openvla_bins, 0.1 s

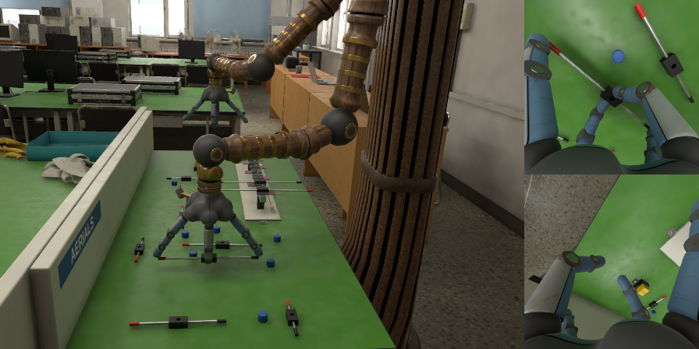R -224 -245 2171, -4 95 31, -3 31 -95, 39, tips 0 -30 179, 145 0 157, 0 29 179, -145 0 159. L -141 210 1200, -5 95 31, -11 -31 94, 14, tips 0 16 177, 131 0 169, 0 -18 177, -132 0 169. Base. Camera 624, 4 -95 -31

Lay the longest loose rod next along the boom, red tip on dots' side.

128 128 128 128 128 128 51 128 128 128 128 128 128 128 128 128 128 128 128 132 115 142 127 145 134 0 128 128 128 124 128 131 128 128 128 131 128 131 128 128 128
